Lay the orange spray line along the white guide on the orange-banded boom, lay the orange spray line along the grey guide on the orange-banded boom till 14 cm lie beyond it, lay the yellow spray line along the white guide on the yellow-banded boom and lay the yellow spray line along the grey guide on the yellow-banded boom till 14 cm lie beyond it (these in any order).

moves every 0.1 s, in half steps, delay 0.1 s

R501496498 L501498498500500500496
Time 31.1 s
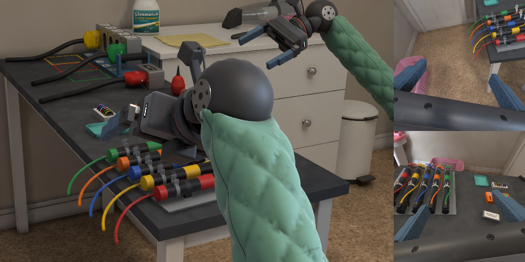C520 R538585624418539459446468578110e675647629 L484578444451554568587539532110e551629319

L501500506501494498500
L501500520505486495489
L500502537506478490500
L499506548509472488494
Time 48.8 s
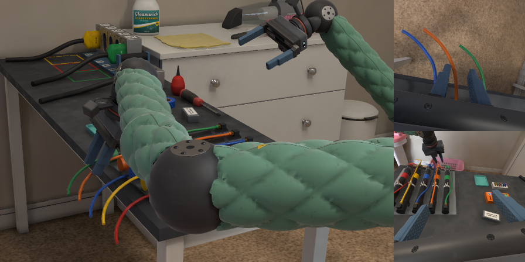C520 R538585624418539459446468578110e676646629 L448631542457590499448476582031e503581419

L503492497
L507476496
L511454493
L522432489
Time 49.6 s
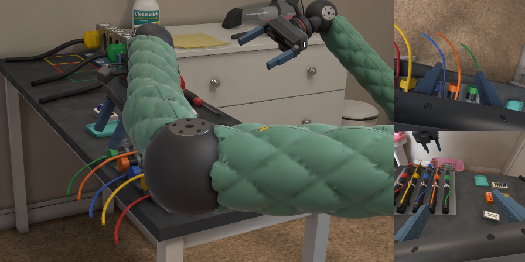C520 R538585624418539459446468578110e676646629 L457611539457590500448475582069e502572415

L554434475500498500533
L545450481
L530466489
L515482493
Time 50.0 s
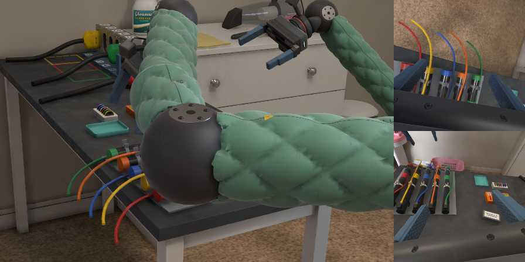C520 R538585624418539459446468578110e676646629 L467598535456590500448475582110e501566410

hold
L501496498
hold
hold
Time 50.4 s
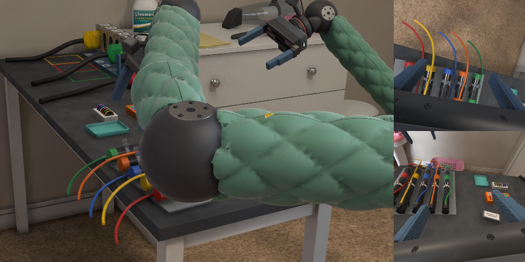C520 R538585624418539459446468578110e676646629 L468597534457590499448475581110e501565409

hold
hold
hold
hold
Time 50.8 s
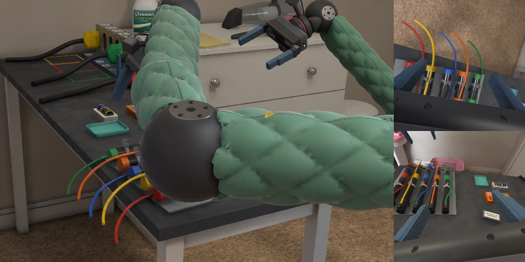C520 R538585624418539459446468578110e676646629 L468597534457590499448475582110e501565410

done
